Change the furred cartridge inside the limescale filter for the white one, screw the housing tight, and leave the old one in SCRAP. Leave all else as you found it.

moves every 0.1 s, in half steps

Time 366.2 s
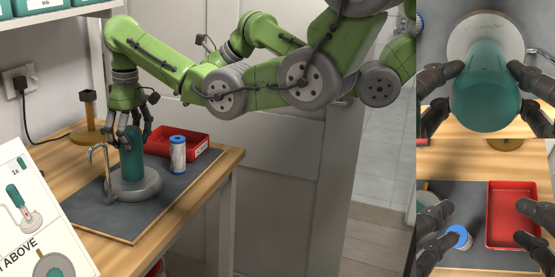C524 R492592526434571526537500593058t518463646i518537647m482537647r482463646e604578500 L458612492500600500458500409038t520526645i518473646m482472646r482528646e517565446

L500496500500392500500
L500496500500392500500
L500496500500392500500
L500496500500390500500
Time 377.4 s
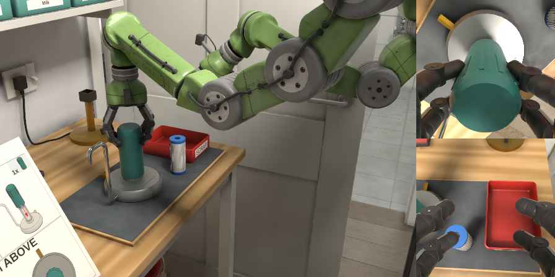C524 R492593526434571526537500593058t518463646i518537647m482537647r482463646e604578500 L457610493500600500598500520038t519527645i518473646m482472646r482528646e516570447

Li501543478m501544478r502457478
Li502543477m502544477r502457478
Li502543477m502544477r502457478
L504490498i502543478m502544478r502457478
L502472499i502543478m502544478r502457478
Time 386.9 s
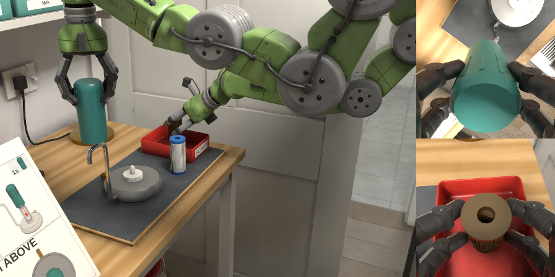C524 R481625547435566538549498587036t519474646i518526646m482528647r482473646e596585502 L444574464500600500598500520038t518527646i518473646m482472646r482528646e510537434

Rt500488501i500512500 Li503543478m503544478r503457478
Ri500509500m500507500r500493501 Li503543478m503544478r503457478
Li503543478m503544477r503457478
Rt499499500i500501500 Li503543478m503544477r503457478
Li503543478m503544477r503457478
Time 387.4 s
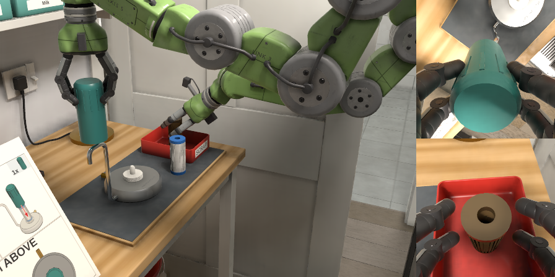C524 R481625547435566538549498587057t519464647i518536646m482536647r482464647e596585502 L444574464500600500598500520038t518527646i518473646m482472646r482528646e510537434

R509476495 Li503543478m503544478r503457478
R518448490 Li503543478m503544478r503457478
R527428478 Li503543478m503544478r503457478
R532422462501496502500 Li503543478m503544477r503457478
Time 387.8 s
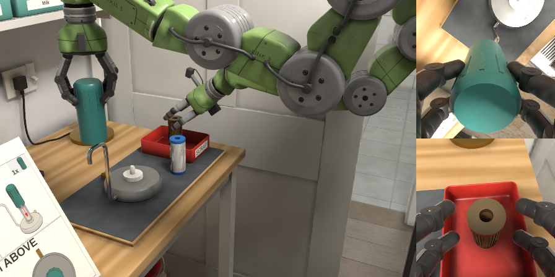C524 R484616545435566538549498587057t518463647i518536646m482536647r482464647e600583501 L443574465500600500598500520038t518527646i518473646m482472646r482528646e510537434

R529446436500488504500 Li503543478m503544477r503457478
R526480410501480506500 Li503543478m503544477r503457478
R522502399502476508500 Li503543478m503544478r503457478
R519508398501476511500 Li503543478m503544478r503457478
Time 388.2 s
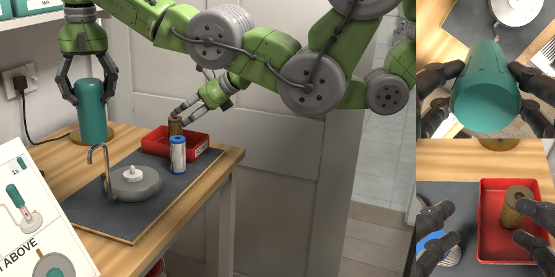C524 R490609527428562530538499593057t518463647i518536646m482536647r482464647e611582500 L444574464500600500598500520038t518527646i518473646m482472646r482528646e510537435

R519508414500480509500 Li503543478m503544478r503457478
R516506434501484506500 Li503543478m503544477r503457478
R510504460499490503500 Li503543478m503544477r503457478
R503500485 Li503543478m503544477r503457478
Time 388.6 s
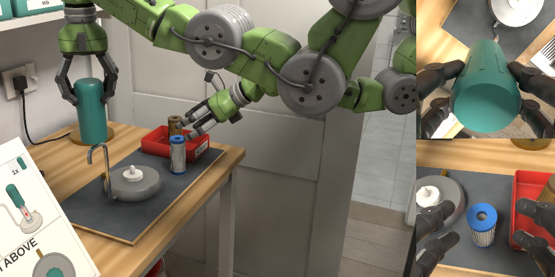C524 R492610513422559522527499596057t518463647i518536646m482536647r482464647e618582501 L444574464500600500598500520038t518527646i518473646m482472646r482528646e510537435

Li503543478m503544478r503457478
R502500499500498500500 Li503543478m503544478r503457478
Li503543478m503544477r503457478
Li503543478m503544477r503457478
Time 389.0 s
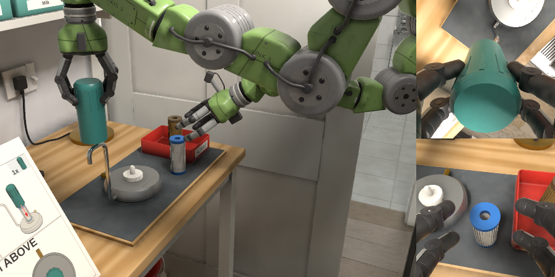C524 R492610512422559521526500597057t518463647i518536646m482536647r482464647e618582501 L443574464500600500598500520038t518527646i518473646m482472646r482528646e510537435

Rt500502500i500499500m500499500r500501500 Li503543478m503544477r503457478
R496512500t500504500i500495500m500495500r500506499 Li503543478m503544478r503457478
R488532502t500501500i500499500m500499500r500501500 Li503543478m503544478r503457478
R480548504 Li503543478m503544477r503457478
R476556506i500501500r500498500 Li503543478m503544477r503457478
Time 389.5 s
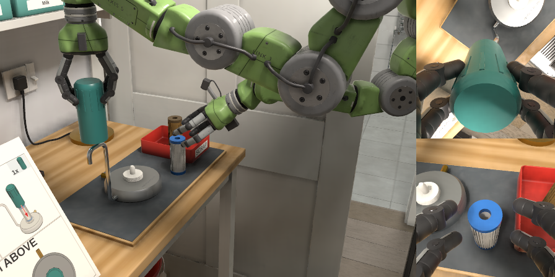C524 R489617513422559521526500596053t518465647i518534646m482534647r482466647e615583501 L444574464500600500598500520038t518527646i518473646m482472646r482528646e510537435

R480550504 Li503543478m503544477r503457478
R486538503 Li503543478m503544478r503457478
R494522501 Li503543478m503544478r503457478
Li503543478m503544477r503457478
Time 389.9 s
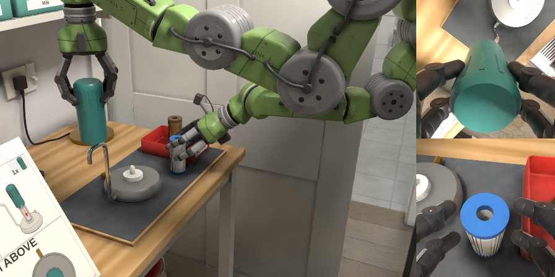C524 R485626514422559521526500597054t518465647i518535646m482535647r482465647e612585500 L443574465500600500598500520038t518527646i518473646m482472646r482528646e510537434

Li503543478m503544477r503457478
Li503543478m503544477r503457478
Rt500502500i500499500m500498500r500502500 Li503543478m503544478r503457478
Rt500505500i500495500m500495500r500505500 Li503543478m503544478r503457478
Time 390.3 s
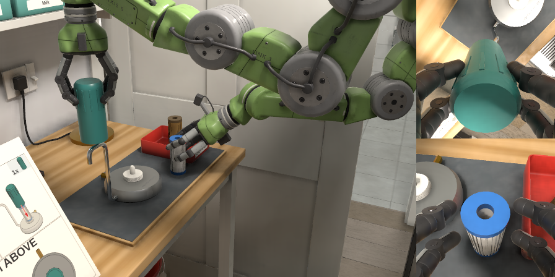C524 R486626514422559521526500597053t518466647i518535646m482534647r482466647e612585500 L444574464500600500598500520038t518527646i518473646m482472646r482528646e510537435

Li503543478m503544477r503457478
Rt500505500i500495500m500495500r500505500 Li503543478m503544477r503457478
Rt500505500i500495500m500495500r500505500 Li503543478m503544477r503457478
Rt500505500i500495500m500495500r500505500 Li503543478m503544478r503457478
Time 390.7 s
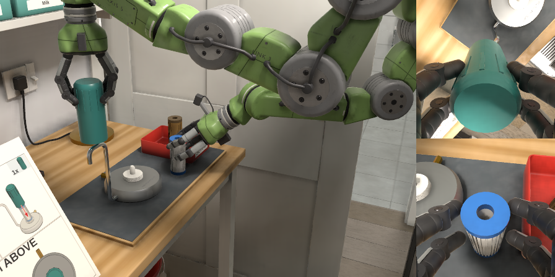C524 R485626514422559521526500597040t518472647i518528647m482528647r482472647e612585500 L444574464500600500598500520038t518527646i518473646m482472646r482528646e510537435

Rt500505500i500495500m500495500r500505500 Li503543478m503544478r503457478
Rt500505500i500495500m500495500r500505500 Li503543478m503544477r503457478
Rt500505500i500495500m500495500r500505500 Li503543478m503544477r503457478
Rt500503499i500496499m500496499r500504499 Li503543478m503544477r503457478
Rt500510496i500485495m500484495r500516495 Li503543478m503544478r503457478
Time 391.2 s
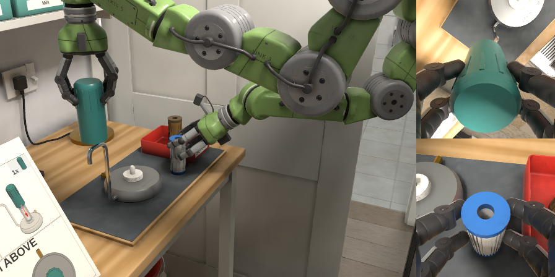C524 R486626514422559521526500597033t518476647i518525647m482525647r482475647e612585500 L444574464500600500598500520038t518527646i518473646m482472646r482528646e510537435

Rt500518493i500474490m500474490r500526490 Li503543478m503544478r503457478
Rt500521491i500470487m500470487r500530487 Li503543478m503544477r503457478
R502478499t500519492i500472488 Li503543478m503544477r504457478
R500454500 Li503543478m503544477r504457478
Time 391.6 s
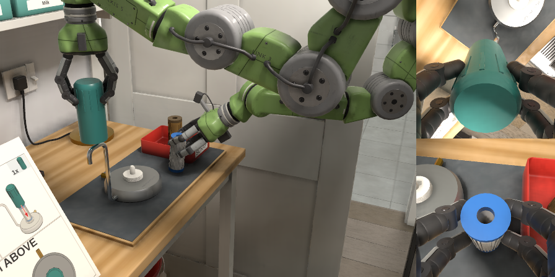C524 R486622514422559521526500597028t518479645i518522645m482523646r482478646e612585500 L444574465500600500598500520038t518527646i518473646m482472646r482528646e510537435

R488432491500498500500t500518493i500473489r500527489 Li504543478m503544478r504457478
R471418477499496498500 Li504543478m504544478r504457478
R450432459499490494500 Li504543478m504544477r504457478
R428458444498482492500 Li504543478m504544477r504457478
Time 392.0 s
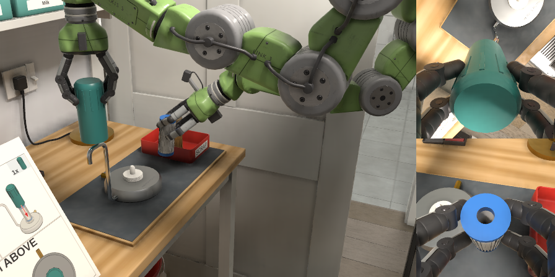C524 R477609507423561517521500598028t519479645i518522645m482523646r482478646e604583500 L444574464500600500598500520038t518527646i518473646m482472646r482528646e510537435

R417476436497480490500 Li504543478m504544477r504457478
R417484436499482489500 Li504543478m504544478r504457478
R432494444498488492500 Li504543478m504544478r504457478
R451504456 Li504543478m504544477r504457478
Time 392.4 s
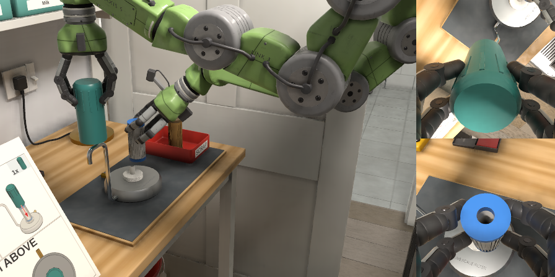C524 R460607494426566508510500599028t519479645i518522645m482523646r482478646e584580498 L443574464500600500598500520038t518527646i518473646m482472646r482528646e510537435

R475506475 Li504543478m504544477r504457478
Li504543478m504544477r504457478
Li504543478m504544478r504457478
Li504543478m504544478r504457478
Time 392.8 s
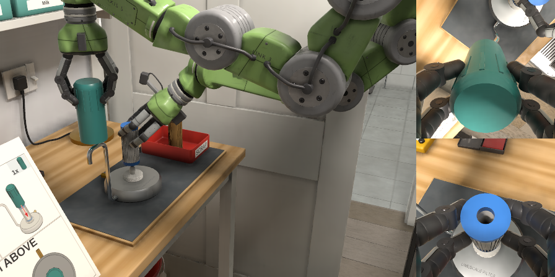C524 R458607492426566507510500599028t519479645i518522645m482523646r482478646e581579497 L444574464500600500598500520038t518527646i518473646m482472646r482528646e510537434

Li504543478m504544477r504457478
Li504543478m504544477r504457478
R502502499 Li504543478m504544477r504457478
R502506499502498499500 Li504543478m504544478r504457478
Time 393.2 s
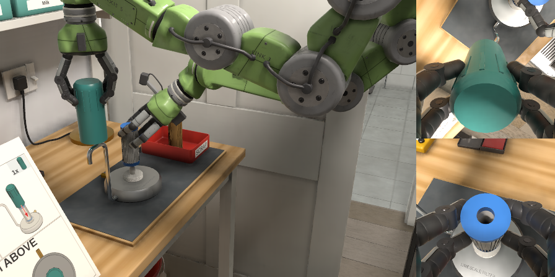C524 R458608492426566507510500600028t519479645i518522645m482523646r482478646e581579497 L443574464500600500598500520038t518527646i518473646m482472646r482528646e510537434

R502510499 Li504543478m504544478r504457478
R503514501 Li504543478m504544477r504457478
R504516500 Li504543478m504544477r504457478
R504518500 Li504543478m504544477r504457478
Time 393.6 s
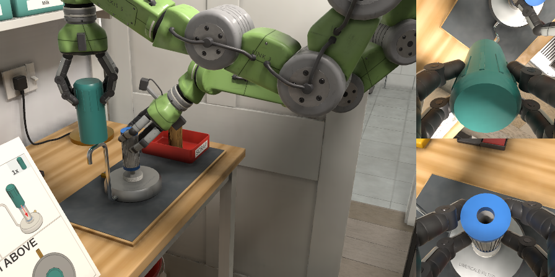C524 R458611492426567507509499600028t519479645i518522645m482523646r482478646e581580497 L444574464500600500598500520038t518527646i518473646m482472646r482528646e510537434

R503520501 Li504543478m504544478r504457478
R502518499 Li504543478m504544478r504457478
R502512499 Li504543478m504544477r504457478
R503508501 Li504543478m504544477r504457478
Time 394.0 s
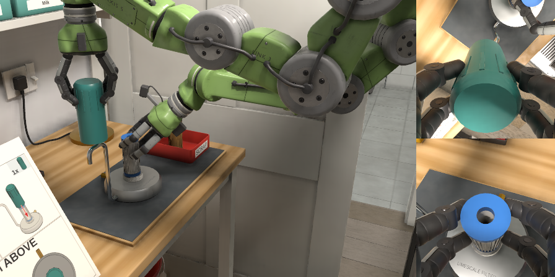C524 R458615492426567507509499600028t519479645i518522645m482523646r482478646e581580497 L443574464500600500598500520038t518527646i518473646m482472646r482528646e510537434

R503506501 Li504543478m504544477r504457478
Li504543478m504544478r504457478
Li504543478m504544478r504457478
Li504543478m504544477r504457478
Li504543478m504544477r504457478
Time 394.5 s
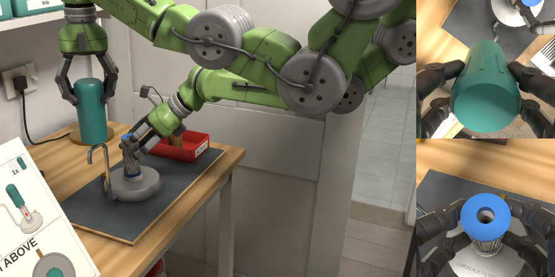C524 R458615492426567507509500600028t519479645i518522645m482523646r482478646e581581497 L444574464500600500598500520038t518527646i518473646m482472646r482528646e510537434

Rt500511497i501484495m501482494r501517495 Li504543478m504544477r504457478
Rt500502499i500497499m500497499r500503499 Li504543478m504544477r504457478
Rt500499500i500501500m500501500r500499500 Li504543478m504544477r504457478
Rt500499500i500501500m500501500r500499500 Li504543478m504544477r504457478
Rt500498500i500501500m500501500r500499500 Li504543478m504544477r504457478
Rt500498500i500502500m500502500r500498500 Li504543478m504544477r504457478
Rt500492500i500508500m500508500r500492500 Li504543478m504544477r504457478
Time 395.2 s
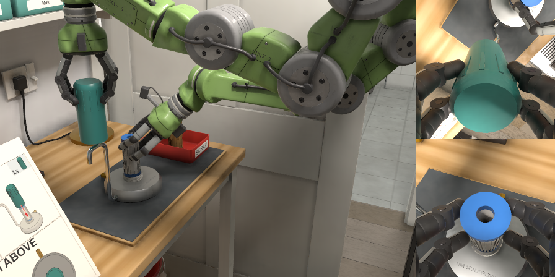C524 R458616492426567507509499600035t519475646i518526646m482526646r482474646e581581497 L443574464500600500598500520038t518527646i518473646m482472646r482528646e510537434

Rt500489500i500513500m500512500r500486500 Li504543478m504544477r504457478
Ri500510500m500510500r500489500 Li504543478m504544477r504457478
Rm500505500r500494500 Li504543478m504544477r504457478
Rt499498501i500501501 Li504543478m504544477r504457478
Li504543478m504544477r504457478
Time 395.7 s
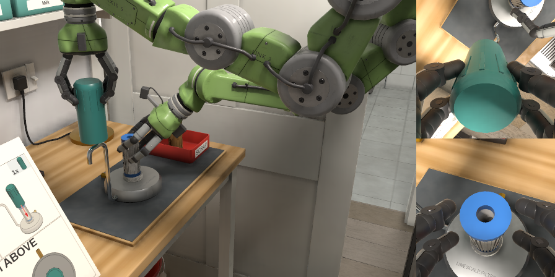C524 R458616492426567507509499600056t519464646i518537646m482536646r482463646e581581497 L444574464500600500598500520038t518527646i518473646m482472646r482528646e510537434

R509490500 Li504543478m504544477r504457478
R527474499 Li504543478m504544477r504457478
R546456500 L508498510i504543478m504544477r504457478
R562442509500504500500e544502505 L521496534i504543478m504544477r504457478
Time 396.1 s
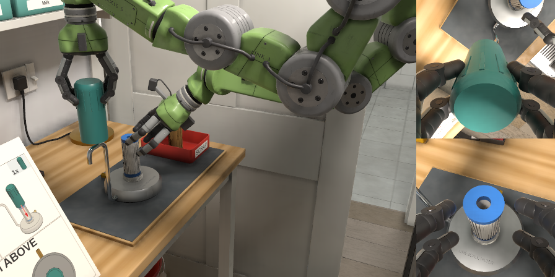C524 R465609492426567507509499600056t518464647i518536647m482536646r482463646e586581498 L444574466500600500598500520038t518527646i518473646m482472646r482528646e510537435

R570440528499508498500e545502507 L536496562i504543478m504544477r504457478
R565450556499514498500 L546496584i504543478m504544477r504457478
R556462577498518496500 L549500594i504543478m504544477r504457478
R551470584500520496500 L547510593i504543478m504544477r504457478
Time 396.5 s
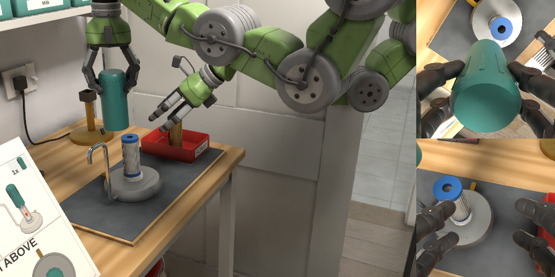C524 R478600505428568514520500598056t518464647i518536647m482536646r482463646e596580500 L453574484500600500598500520038t518527646i518473646m482472646r482528646e513538443

R551470584500522496500 L540524576i504543478m504544477r504457478
R552468583500522496500 L523538542i504543478m504544477r504457478
R549470576500520496500 L508542511i504543478m504544477r504457478
R542474564501516497500 L504524498i504543478m504544477r504457478
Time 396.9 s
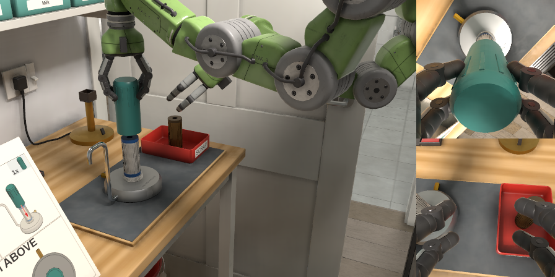C524 R489594523433570524534500594056t518464647i518536647m482536646r482463646e602578501 L457582493500600500598500520038t518527646i518473646m482472646r482528646e514545448

R532480546501512497500 Li504543478m504544477r504457478
R517488523 L503498496i504543478m504544477r504457478
R507498508 Li504543478m504544477r504457478
R501500502500502500500 Li504543478m504544477r504457478
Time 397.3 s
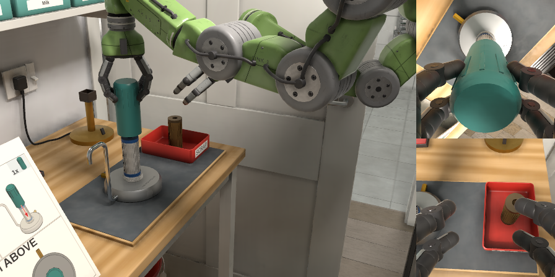C524 R492592528434571526537500593056t518464647i518536647m482536646r482463646e603578500 L457582493500600500598500520038t518527646i518473646m482472646r482528646e515546448

Li504543478m504544477r504457478
Li504543478m504544477r504457478
Li504543478m504544477r504457478
Li504543478m504544477r504457478
R503498496 Li504543478m504544477r504457478
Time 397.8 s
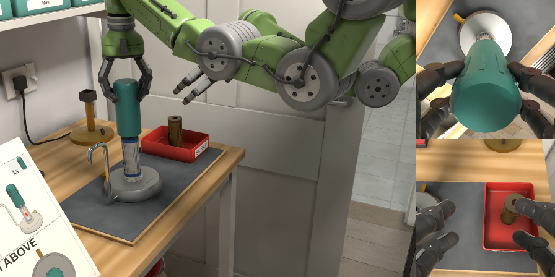C524 R491592528434571527538500593056t518464647i518536647m482536646r482463646e603578501 L457582493500600500598500520038t518527646i518473646m482472646r482528646e515546448

R503498496 L504498498i504543478m504544477r504457478
Li504543478m504544477r504457478
Li504543478m504544477r504457478
Li504543478m504544477r504457478
Li504543478m504544477r504457478e500496500
L503512496i504543478m504544477r504457478
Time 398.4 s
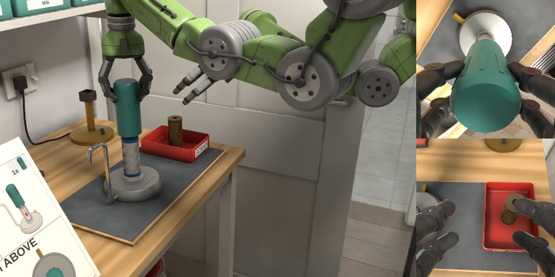C524 R491592528434571527538500593056t518464647i518536647m482536646r482463646e603577500 L457582493500600500598500520038t518527646i518473646m482472646r482528646e515546448

L503530496i504543478m504544477r504457478
L503552496i504543478m504544477r504457478
L502568499i504543478m504544477r504457478
L502578499i504543478m504544477r504457478e506550494
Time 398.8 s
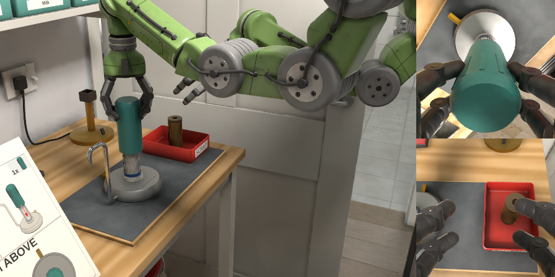C524 R492592528434571527538500593056t518464647i518536647m482536646r482463646e603577500 L457595492500600500598500520038t518527646i518473646m482472646r482528646e515554447

L504576498i504543478m504544477r504457478
L504564498i504543478m504544477r504457478
L504548498i504543478m504544477r504457478
L504530498i504543478m504544477r504457478
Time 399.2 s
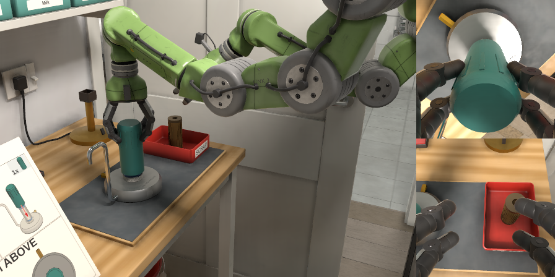C524 R492592528434571526538500593056t518464647i518536647m482536646r482463646e603578501 L458609492500600500598500520038t518527646i518473646m482472646r482528646e517563446

L502518499i504543478m504544477r504457478
L502510499i504543478m504544477r504457478
L501508497i504543478m504544477r504457478
L501504497i504543478m504544477r504457478
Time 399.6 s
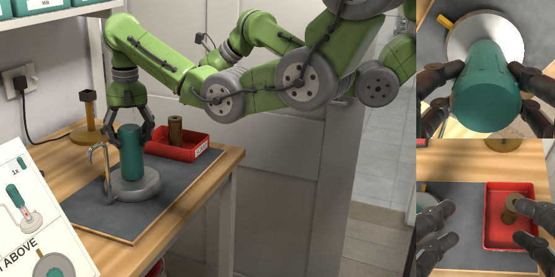C524 R492592528434571526538500593056t518464647i518536647m482536646r482463646e603578501 L457611493500600500598500520038t518527646i518473646m482472646r482528646e517566446

L503502496i504543478m504544478r504457478
Li504543478m504544478r504457478
Li504543478m504544478r504457478
Li504543478m504544478r504457478
L503502496500518500500i504543478m504544478r504457478
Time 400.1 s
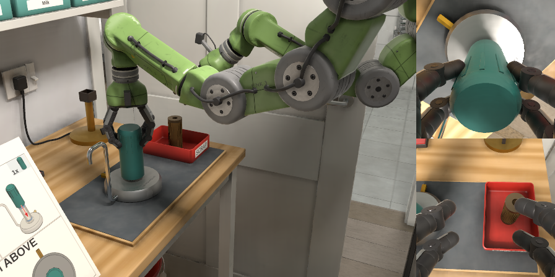C524 R492592528434571526538500593056t518464647i518536647m482536646r482463646e603578500 L457611493500600500598500518038t518527646i518473646m482472646r482528646e517567446

L503502496500542500500i504543478m504544478r504457478
L503502496500570500500i504543478m504544478r504457478
L503502496500594500500i504543478m504544478r504457478
L503502496500606500500i504543478m504544478r504457478
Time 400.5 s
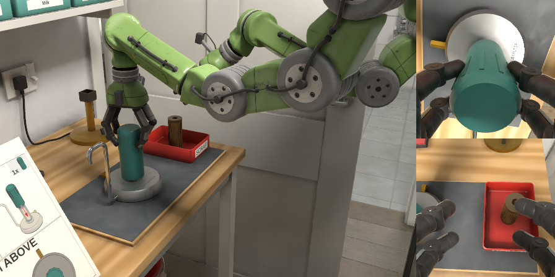C524 R492592528434571526538500593056t518464647i518536647m482536646r482463646e603578501 L458611493500600500593500462038t518527646i518473646m482472646r482528646e517565446

L503502496500610500500i504543478m504544477r504457478
L503502496500610500500i504543478m504544477r504457478
L501502497500608500500i504543478m504544477r504457478
L501502497500608500500i504543478m504544478r504457478
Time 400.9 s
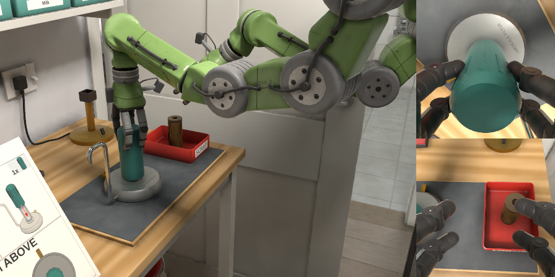C524 R492592528434571526538500593056t518464647i518536647m482536646r482463646e603578501 L458611492500600500535501406038t519527646i518473646m482472646r482528646e517563445

L501502497500610500500i504543478m504544478r504457478
L501502497500610500500i504543478m504544478r504457478
L501502497500610500500i504543478m504544477r504457478
L501502497500608500500i504543477m504544477r505457478
